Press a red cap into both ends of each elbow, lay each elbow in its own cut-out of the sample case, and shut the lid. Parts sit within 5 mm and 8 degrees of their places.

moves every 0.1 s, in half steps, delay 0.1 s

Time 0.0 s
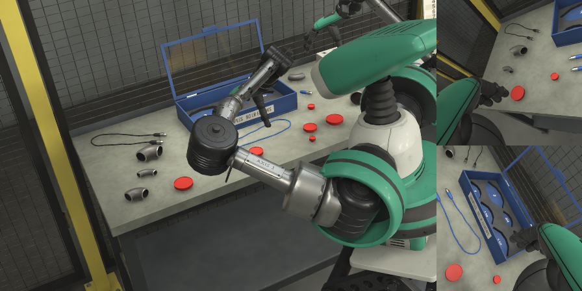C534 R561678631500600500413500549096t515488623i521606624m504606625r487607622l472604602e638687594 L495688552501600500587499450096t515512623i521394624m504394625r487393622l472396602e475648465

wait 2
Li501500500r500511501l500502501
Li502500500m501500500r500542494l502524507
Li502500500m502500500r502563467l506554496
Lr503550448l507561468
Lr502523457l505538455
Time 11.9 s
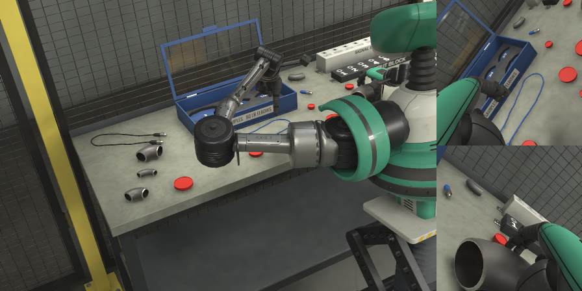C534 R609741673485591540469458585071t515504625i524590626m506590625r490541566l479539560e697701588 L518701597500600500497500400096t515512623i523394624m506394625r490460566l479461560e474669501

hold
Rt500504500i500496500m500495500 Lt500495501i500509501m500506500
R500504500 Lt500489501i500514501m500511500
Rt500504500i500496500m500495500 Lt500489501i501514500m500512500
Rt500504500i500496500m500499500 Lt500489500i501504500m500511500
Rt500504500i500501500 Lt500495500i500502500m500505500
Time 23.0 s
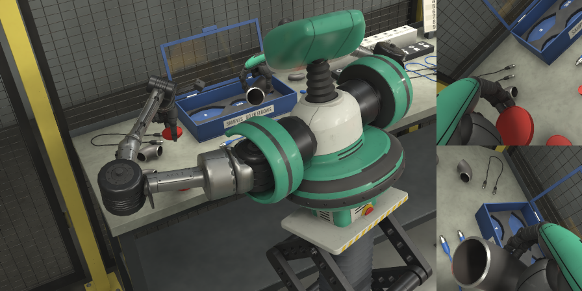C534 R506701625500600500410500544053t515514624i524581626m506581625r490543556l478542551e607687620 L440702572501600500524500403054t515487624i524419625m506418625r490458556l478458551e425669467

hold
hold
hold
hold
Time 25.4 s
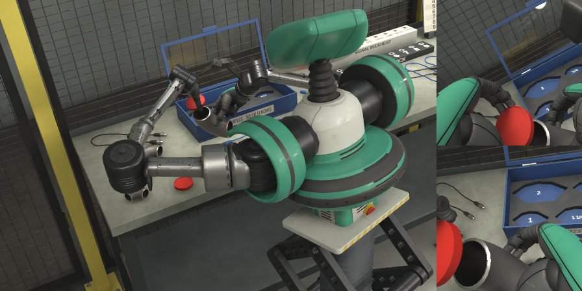C534 R469716608440572467483529594053t513514624i524581626m506582625r490543556l478542551e579709617 L458695601516594530536522409054t515487624i524419625m506418625r490458556l478458551e424670487

hold
hold
hold
R502496501
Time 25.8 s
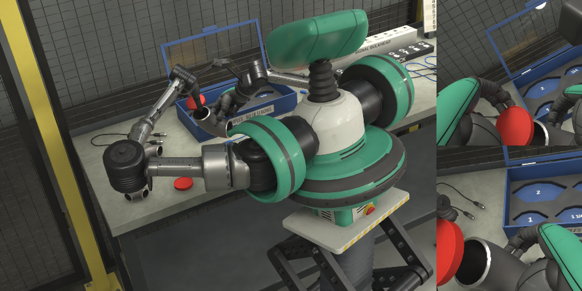C534 R469716607440573467483529594053t515514624i523582625m506582625r490543556l478542551e579709617 L458694601516594530536523409054t515487624i524419625m506418625r490458556l478458551e424670487

R500496500 L498498499
hold
hold
hold
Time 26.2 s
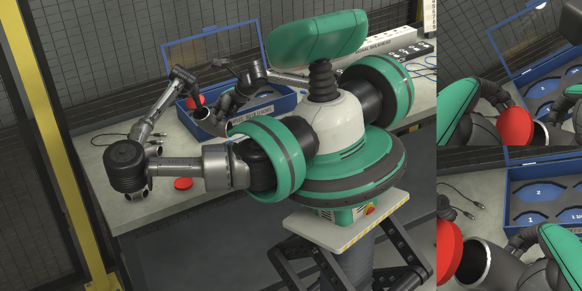C534 R469716607440573467483529594053t515514624i523582625m506582625r490543556l478542551e579709617 L458694601516594530536523409054t515487624i524419625m506418625r490458556l478458551e424670487

L503506500
L506512500498500499500
L507522501497502500500
L507526501497502500500
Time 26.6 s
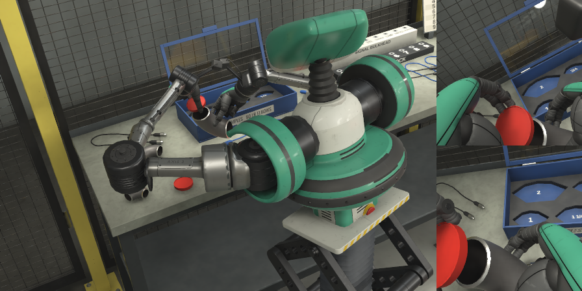C534 R469716607440573467483529594053t515514624i523582625m506582625r490543556l478542551e579709617 L458697601517594529535521409054t515487624i524419625m506418625r490458556l478458551e424671487

L507524501497500500500
L506516500
L504508498
hold
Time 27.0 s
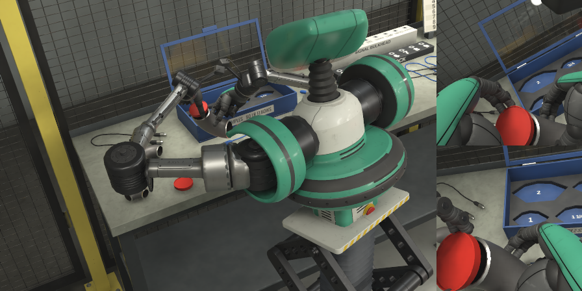C534 R469716607440573467483529594053t515514624i523582625m506582625r490543556l478542551e579709617 L459701601517595527535520409054t515487624i524419625m506418625r490458556l478458551e424672488

hold
hold
L500502500
L502504501
L504508501
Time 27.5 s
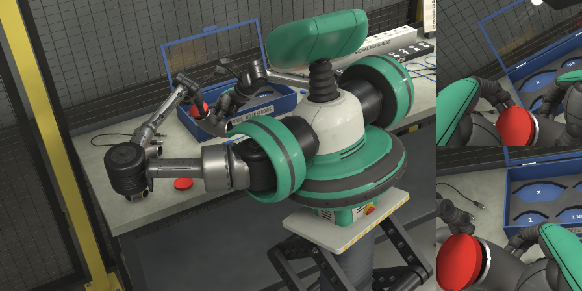C534 R469716607440573467483529594053t515514624i523582625m506582625r490543556l478542551e579709617 L459702601517595527535520409054t515487624i524419625m506418625r490458556l478458551e424673488

L504508501500500503500
L503508503
L503508503
hold
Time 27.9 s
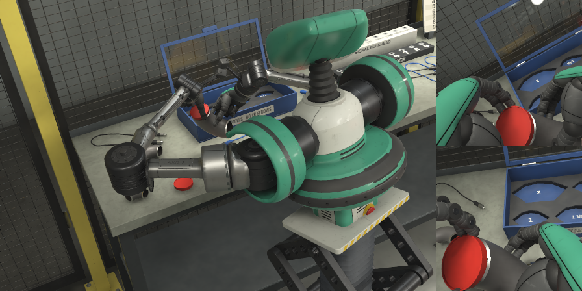C534 R469716607440573467483529594053t515514624i523582625m506582625r490543556l478542551e579709617 L460704602516595527535521409054t515487624i524419625m506418625r490458556l478458551e424673489

L503502500
hold
L501500498
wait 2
L501500498t501476496i498512499m500512498r500499500
L501502498t502467492i498517498m500516496
L504506501t502466492
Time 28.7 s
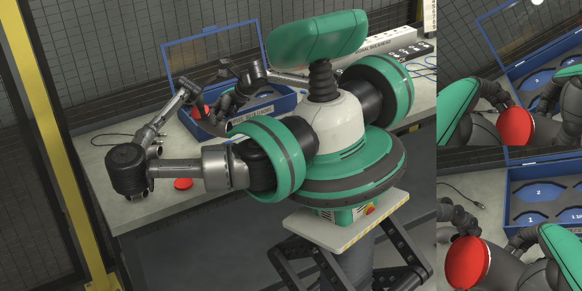C534 R469716607440573467483529594053t515514624i523582625m506582625r490543556l478542551e579709617 L460704602516595528535521409053t515487624i523419625m506419625r490458556l478458551e424674489

L505514504t502466491i498518497m500517495e500498503
L508526507
L511536509
Rt504538488i500479497m501479495 L511538509
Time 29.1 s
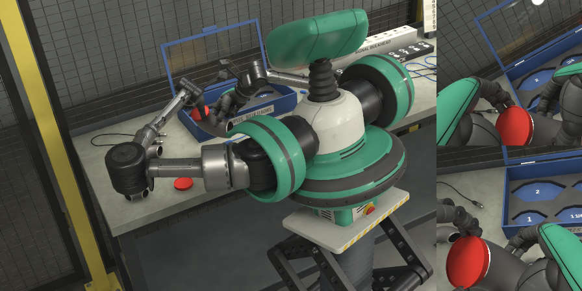C534 R470717608440573467484529594053t514516624i522583625m505583625r490543556l478542551e579709617 L460706603516595528535521409052t514486624i523420625m506419625r490457556l478458551e424674490

L510532506
L510524504
R495480493500496506500
Rt507529489i499476495m501477493 L506498500
